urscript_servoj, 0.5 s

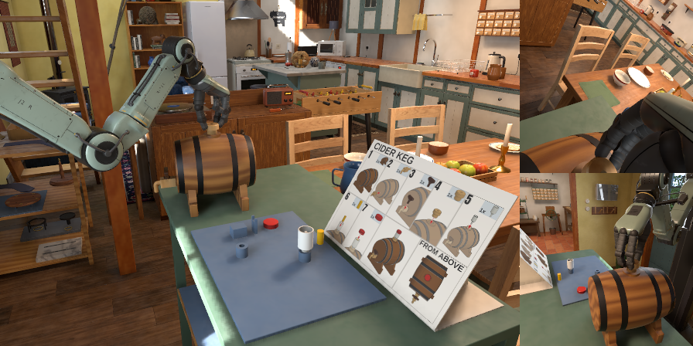R joints -20 39 98 3 -100 -1, 700 254 274, -1 2 -100, 92 38 0, 35, tips 20 29 149, 31 83 150, 8 83 150, -14 52 68. Torso joints 748. Camera 316 -917 569, 40 84 -36, 90 -43 -1
servoj([-0.3438, 0.6801, 1.7074, 0.0443, -1.7416, -0.0185])
rq_move(177)
set_thumb([0.020, 0.029, 0.149])
set_index([0.031, 0.083, 0.150])
set_middle([0.008, 0.083, 0.150])
set_ring([-0.014, 0.052, 0.068])
set_torso([0.748])

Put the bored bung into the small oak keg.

servoj([-0.3439, 0.6623, 1.7007, 0.0443, -1.7166, -0.0195])
rq_move(210)
set_thumb([0.022, 0.047, 0.145])
set_index([0.030, 0.075, 0.148])
set_middle([0.008, 0.075, 0.147])
